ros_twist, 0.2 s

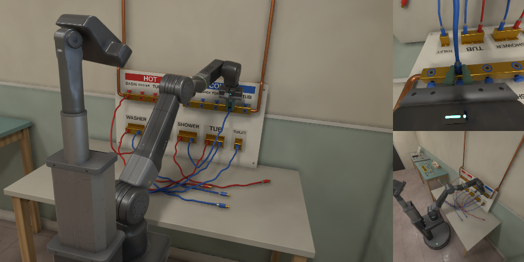R 767 -236 1143, 45 0 -89, 0 100 0, 16. Base. Camera -701 -380 1531, 92 19 -34, 23 -97 6

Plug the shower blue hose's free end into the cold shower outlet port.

twist: {linear: {x: 0.003, y: 0.000, z: 0.010}, angular: {x: 0.00, y: 0.00, z: 0.00}}
gripper: {position: 0.036}
cmd_vel: {linear: {x: 0.000, y: 0.000}, angular: {z: 0.00}}
